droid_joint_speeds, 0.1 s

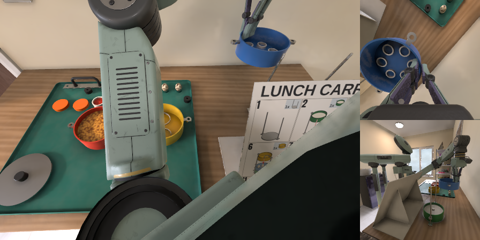R joints 18 122 81 68 62 109 -7, 511 -463 217, -1 1 -100, 100 5 -1, 6. Torso joints 619. Base. Head -33 55. Camera 217 -39 437, 48 -31 -82, -54 -84 0

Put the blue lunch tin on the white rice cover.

[0.76, 0.03, 0.26, -0.88, 0.18, 0.22, 0.23, 1.00, 0.000, 0.000, 0.000, 0.00, 0.00, 0.00]
